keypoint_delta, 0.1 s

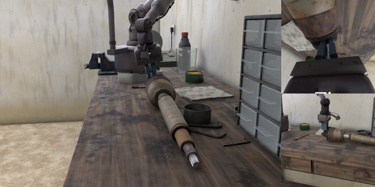R 36 191 1019, 14 99 8, -99 14 -6, 9. Camera 1169, -1 25 97, 100 2 0

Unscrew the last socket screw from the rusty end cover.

R501503499491501501509499502
